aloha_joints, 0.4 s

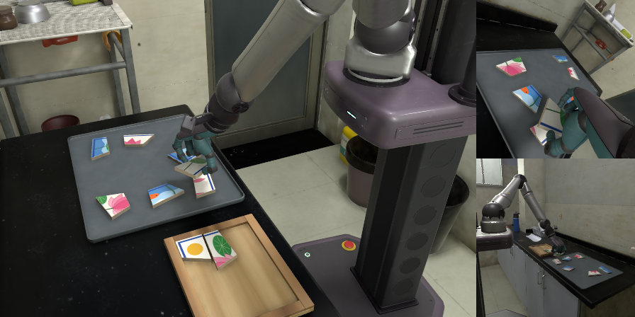R joints -48 55 -44 122 19 2 61, 461 -22 59, 1 5 -100, 55 -83 -4, 32, tips 16 15 111, 15 79 112, 6 45 62, -10 43 56, -22 42 51. Torso joints 681. Base. Camera 577 775 623, -22 -80 -56, -96 26 -1
[-0.833, 0.954, -0.761, 2.135, 0.327, 0.042, 1.059, 0.34, 0.016, 0.015, 0.111, 0.015, 0.079, 0.112, 0.006, 0.045, 0.062, -0.010, 0.043, 0.056, -0.022, 0.042, 0.051, 0.681, 0.000, 0.000, 0.000]

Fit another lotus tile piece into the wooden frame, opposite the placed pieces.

[-1.267, 1.106, -0.908, 1.915, 0.443, 0.580, 1.520, 0.18, 0.016, 0.021, 0.111, 0.016, 0.073, 0.111, 0.006, 0.045, 0.063, -0.010, 0.043, 0.056, -0.021, 0.041, 0.052, 0.681, 0.000, 0.000, 0.000]
